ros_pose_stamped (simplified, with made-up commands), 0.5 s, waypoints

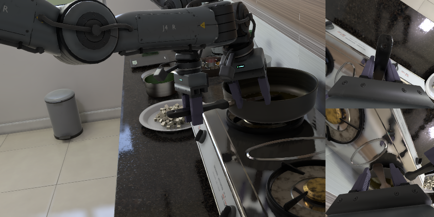R 641 109 282, 24 9 -97, -90 40 -19, 56. L 500 175 221, -2 -19 -98, -34 92 -17, 31. Camera 408 -734 672, 2 91 -41, 99 -7 -12
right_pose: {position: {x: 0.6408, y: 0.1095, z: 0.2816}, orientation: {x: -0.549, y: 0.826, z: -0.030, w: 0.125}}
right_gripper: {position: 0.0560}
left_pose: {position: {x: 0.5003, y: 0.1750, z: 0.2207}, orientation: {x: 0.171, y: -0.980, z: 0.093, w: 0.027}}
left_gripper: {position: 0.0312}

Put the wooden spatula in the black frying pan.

right_pose: {position: {x: 0.6319, y: 0.1010, z: 0.3223}, orientation: {x: -0.549, y: 0.826, z: -0.030, w: 0.125}}
left_pose: {position: {x: 0.5003, y: 0.1750, z: 0.2207}, orientation: {x: 0.171, y: -0.981, z: 0.093, w: 0.027}}
left_gripper: {position: 0.0012}
